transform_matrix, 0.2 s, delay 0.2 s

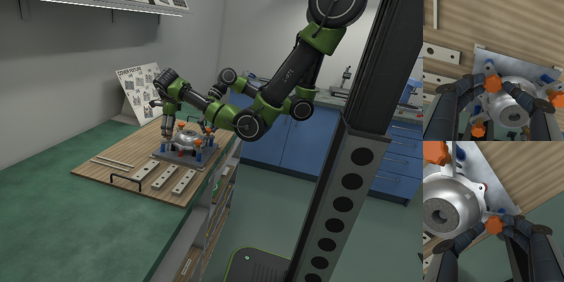R 442 -71 114, 0 0 -100, -50 -87 0, 28, tips 0 -23 144, 12 23 146, -12 22 146. L 570 57 114, -1 1 -100, 18 -98 -1, 29, tips 0 24 144, 12 -22 146, -12 -21 146. Base. Camera 142 983 560, 23 -88 -41, -94 -31 12
right matrix: 0.866 -0.500 -0.002 0.442 -0.500 -0.866 -0.004 -0.071 0.000 0.005 -1.000 0.114; gripper: 0.028; thumb: 0.000 -0.023 0.144; index: 0.012 0.023 0.146; middle: -0.012 0.022 0.146
left matrix: 0.983 0.181 -0.006 0.570 0.181 -0.983 0.006 0.057 -0.005 -0.007 -1.000 0.114; gripper: 0.029; thumb: 0.000 0.024 0.144; index: 0.012 -0.022 0.146; middle: -0.012 -0.021 0.146
base: 0.000 0.000 0.000

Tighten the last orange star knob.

right matrix: 0.944 0.329 -0.003 0.442 0.329 -0.944 -0.001 -0.071 -0.003 0.000 -1.000 0.114; gripper: 0.027; thumb: 0.000 -0.021 0.144; index: 0.012 0.022 0.146; middle: -0.012 0.021 0.146
left matrix: 0.506 0.863 0.003 0.572 0.863 -0.506 0.003 0.057 0.004 0.002 -1.000 0.114; gripper: 0.027; thumb: 0.000 0.023 0.144; index: 0.012 -0.021 0.146; middle: -0.012 -0.020 0.146
